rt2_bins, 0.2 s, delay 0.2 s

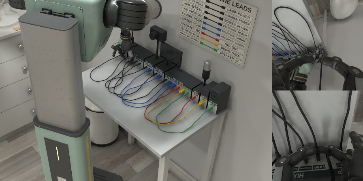R 585 -3 31, 6 3 -100, 44 90 5, 0, tips 0 -11 130, 23 78 145, 0 7 132, -23 78 145. L 506 184 161, 27 -45 -85, 79 61 -7, 15, tips 0 17 129, 23 -102 129, 0 -15 131, -23 -103 129. Base. Camera -1050 -670 1156, 75 27 -61, 36 -93 2

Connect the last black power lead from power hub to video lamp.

0 132 126 128 128 128 128 254 128 128 128 128 128 128 128 128 128 128 128 128 128 128 128 128 128 128 225 128 128 128 128 128 128 128 128 128 128 128 128 128 128 128
